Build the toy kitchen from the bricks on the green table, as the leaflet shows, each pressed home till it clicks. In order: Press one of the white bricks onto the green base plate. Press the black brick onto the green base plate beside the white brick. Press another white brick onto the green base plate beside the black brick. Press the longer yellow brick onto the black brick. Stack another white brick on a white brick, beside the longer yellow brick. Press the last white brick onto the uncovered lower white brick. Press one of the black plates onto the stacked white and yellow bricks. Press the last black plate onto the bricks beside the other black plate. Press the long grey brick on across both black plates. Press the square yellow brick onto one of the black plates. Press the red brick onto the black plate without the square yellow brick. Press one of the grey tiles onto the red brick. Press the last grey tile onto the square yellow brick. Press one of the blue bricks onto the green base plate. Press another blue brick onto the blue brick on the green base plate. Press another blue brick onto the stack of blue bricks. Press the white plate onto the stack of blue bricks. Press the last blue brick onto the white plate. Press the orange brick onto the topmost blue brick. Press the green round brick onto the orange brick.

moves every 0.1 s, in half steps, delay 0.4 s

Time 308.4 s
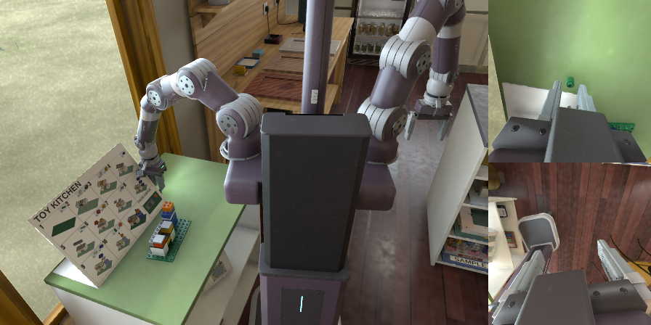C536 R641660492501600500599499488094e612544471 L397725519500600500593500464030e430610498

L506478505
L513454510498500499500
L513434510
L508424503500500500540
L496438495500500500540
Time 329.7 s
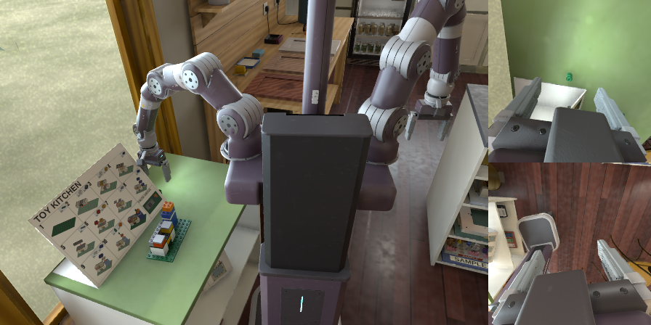C536 R641660492500600500599500488094e612544470 L398717522500600500593499464094e432601499

hold
L501498498
hold
hold
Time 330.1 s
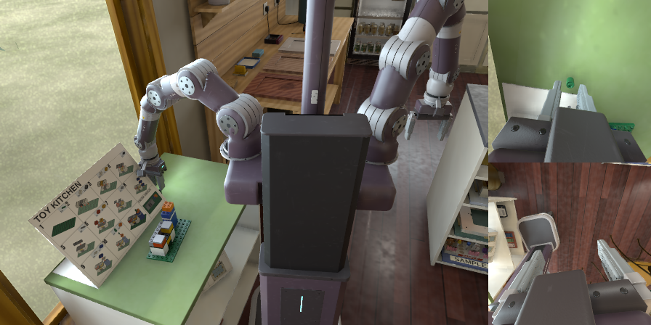C536 R641660492501600500599499488094e612544470 L397725520501600500593499464030e430610498

L508478503
L514456508499500502500
L511432508
L506422505500500500540
L496438495501500498540
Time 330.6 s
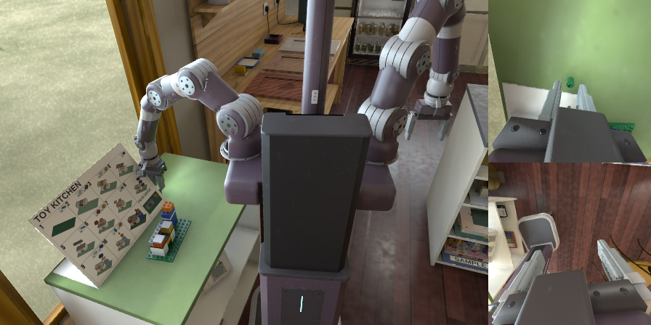C536 R641660492501600500599499488094e612544470 L398724520500600500593500464030e430608498

L488464486501500498540
L488484489500500500524
hold
hold
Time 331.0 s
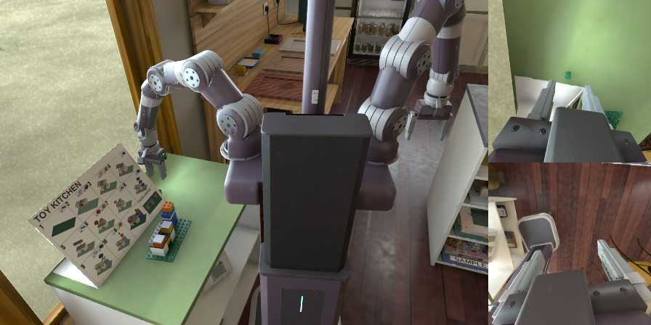C536 R641660492501600500599499488094e612544470 L399709521499600500593501464070e433596498

hold
L501498498
hold
hold
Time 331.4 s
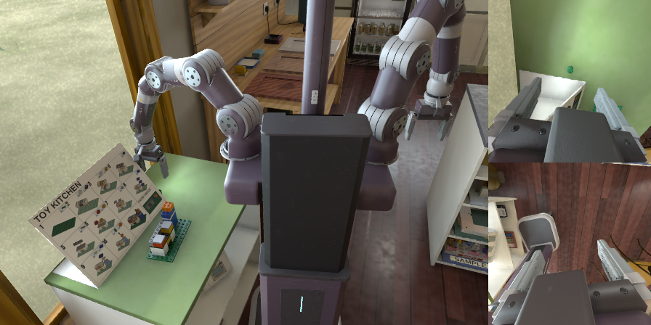C536 R641660492501600500599499488094e612544470 L397708520500600500593500464094e432594496

L507512508
L512528514500500497500
L507554510
L499574502500500500460
Re500498500 L496566489502500501460e494562498
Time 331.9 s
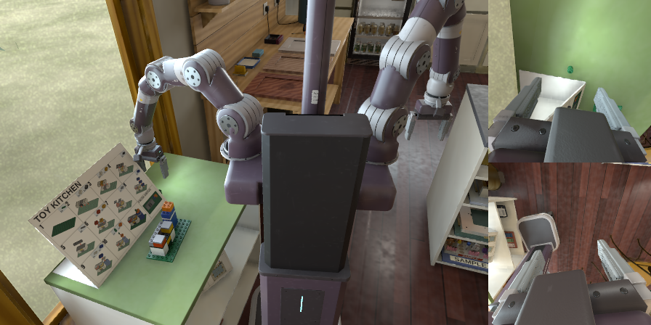C536 R641660492501600500599499488094e612544470 L398709520500600500593500464094e433595497

L492542484502500501460
L495518486502500501476
L499504494
hold
